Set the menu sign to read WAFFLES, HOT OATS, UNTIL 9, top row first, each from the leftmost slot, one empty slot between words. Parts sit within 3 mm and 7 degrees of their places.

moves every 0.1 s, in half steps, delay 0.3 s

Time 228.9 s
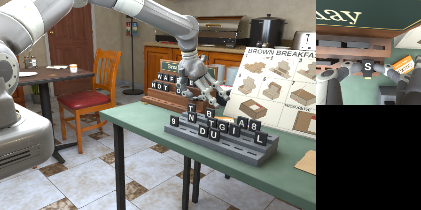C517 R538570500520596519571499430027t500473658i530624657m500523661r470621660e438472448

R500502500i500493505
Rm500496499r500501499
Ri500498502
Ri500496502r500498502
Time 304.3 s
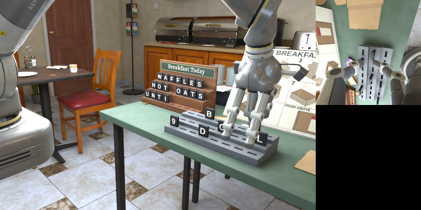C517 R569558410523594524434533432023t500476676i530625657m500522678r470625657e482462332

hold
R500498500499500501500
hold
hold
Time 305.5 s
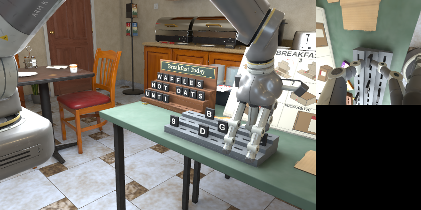C517 R569566409522595523434532432013t500480676i530625657m500516678r470625657e484465332

Rt500502499i500494505m500495498r500494505
Ri500493506m500495497r500493506
Rt500504499i500492506m500494498r500493506
R500492500i500492506r500493505
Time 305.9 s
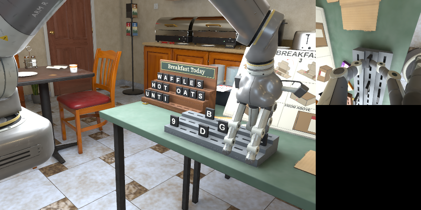C517 R569566409522595523434532432007t500483676i530624657m500513679r470624657e485465332

R500482500
R499464499i500495504
R499450501r500497502
R495434509
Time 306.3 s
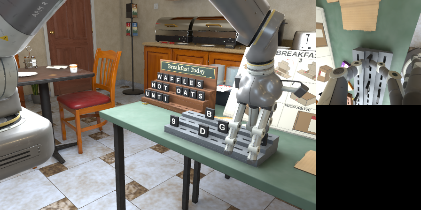C517 R569566409522595523434532432007t500483676i530616664m500513678r470617664e484465332

R488426519e480474506
R475436542e490486505
R463456564e495486517
R453480579500500500500e497480535
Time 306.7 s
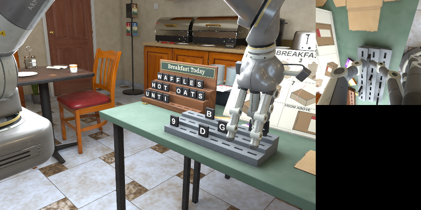C517 R569555410523595523434532432006t500483676i530611668m500512678r470612667e481461333

R449496587e499478545
R448508588e503482549
R448514588e506486552
R448514588e506488555
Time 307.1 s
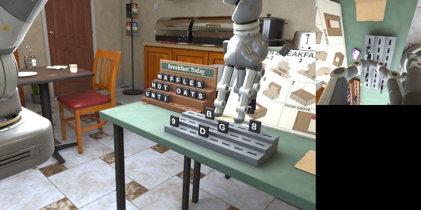C517 R561545423523595523434532432006t500483676i530611668m500512678r470611667e479456337

R448514588500502500500e505490556
R446514587
R446516587
R448514588
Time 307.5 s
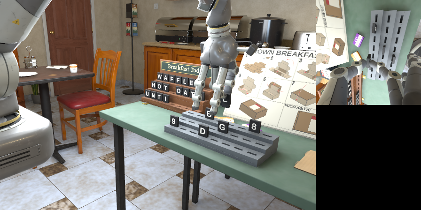C517 R550547442523595523434532432006t500483676i530611668m500512678r470611667e480453349

R449514587
R446514587
R446514587
R449514587
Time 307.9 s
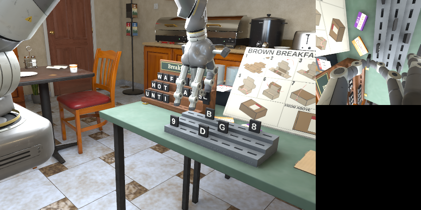C517 R538551462523595523433532433006t500483676i530611668m500512678r470611667e481451363

R449514587e505516568
R448516588e504518569
R449520587e500520571
R453524582e498524569
